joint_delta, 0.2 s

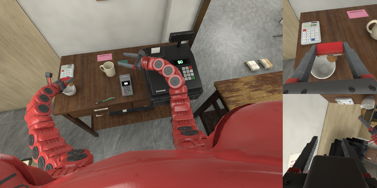R joints 1 9 10 23 79 -22 120, 700 -7 288, 57 78 -24, -82 55 -15, 58. L joints -7 8 29 15 83 -15 144, 728 376 149, 82 -11 -56, -9 -99 5, 61. Torso joints 884. Camera 150 -11 833, 49 -9 -87, -18 -98 0

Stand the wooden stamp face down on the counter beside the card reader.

R380491525504386530518500 L562537457476536457407490
